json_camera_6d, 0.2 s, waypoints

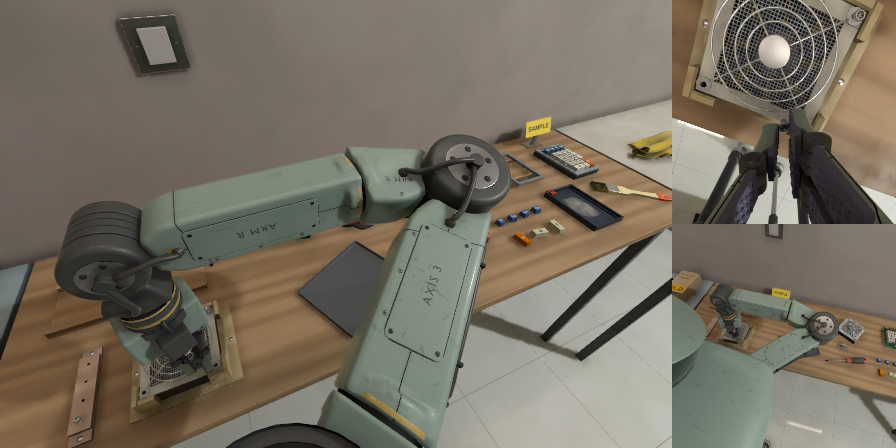R -209 200 456, -1 72 70, 71 -49 51, 8. Base. Head -20 44. Camera 544, 0 -72 -70
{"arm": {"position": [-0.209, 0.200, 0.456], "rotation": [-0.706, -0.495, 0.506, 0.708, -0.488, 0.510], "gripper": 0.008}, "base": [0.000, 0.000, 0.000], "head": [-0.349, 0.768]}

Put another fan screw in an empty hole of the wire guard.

{"arm": {"position": [-0.188, 0.202, 0.463], "rotation": [-0.706, -0.491, 0.511, 0.708, -0.492, 0.507], "gripper": 0.008}, "base": [0.000, 0.000, 0.000], "head": [-0.348, 0.768]}
